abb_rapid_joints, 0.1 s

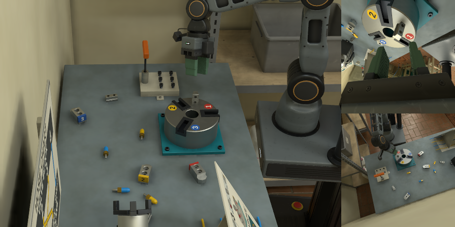R joints 7 -1 116 26 72 24, 404 36 184, -2 42 -91, -65 -69 -31, 40. Torso joints 442. Base. Camera 469 1470 1162, 0 -78 -63, -100 -4 5
MoveAbsJ [7.1,-1.5,115.8,25.9,72.0,23.9], vmax, fine, tool0;
g_MoveTo 39.7;
Set_torso [442.0];
Set_base [0.0,0.0,0.0];

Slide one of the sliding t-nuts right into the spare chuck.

MoveAbsJ [12.2,1.2,116.5,34.8,75.7,29.4], vmax, fine, tool0;
Set_base [0.1,0.0,0.0];
